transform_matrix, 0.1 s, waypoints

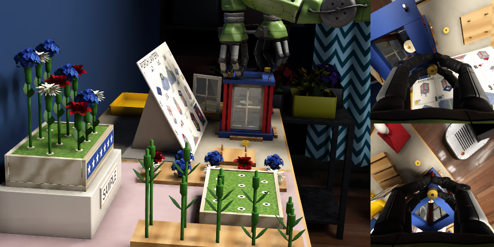R 504 -72 202, -5 -5 -100, -76 65 0, 0, tips 19 -9 144, 18 6 142, -18 17 146, -18 -17 146. L 622 69 202, -6 3 -100, 38 93 0, 0, tips 18 8 144, 18 -6 142, -18 -17 146, -18 18 146. Base. Camera 620 1903 537, 8 -96 -26, -100 -9 3
right matrix: -0.649 -0.760 -0.049 0.504 -0.758 0.650 -0.053 -0.072 0.072 0.003 -0.997 0.202; gripper: 0.000; thumb: 0.019 -0.009 0.144; index: 0.018 0.006 0.142; middle: -0.018 0.017 0.146; ring: -0.018 -0.017 0.146
left matrix: -0.925 0.375 -0.062 0.622 0.374 0.927 0.027 0.069 0.068 0.002 -0.998 0.202; gripper: 0.000; thumb: 0.018 0.008 0.144; index: 0.018 -0.006 0.142; middle: -0.018 -0.017 0.146; ring: -0.018 0.018 0.146
base: 0.000 0.000 0.000

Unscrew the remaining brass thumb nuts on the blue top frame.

right matrix: 0.226 -0.974 0.021 0.519 -0.972 -0.227 -0.065 -0.075 0.068 -0.005 -0.998 0.203; index: 0.018 0.004 0.141; middle: -0.018 0.005 0.142; ring: -0.018 -0.004 0.141
left matrix: -0.852 -0.519 -0.061 0.622 -0.519 0.855 -0.030 0.053 0.068 0.006 -0.998 0.202; gripper: 0.001; thumb: 0.018 0.008 0.143; index: 0.018 -0.005 0.142; middle: -0.018 -0.006 0.142; ring: -0.018 0.006 0.142
base: 0.000 0.000 -0.001
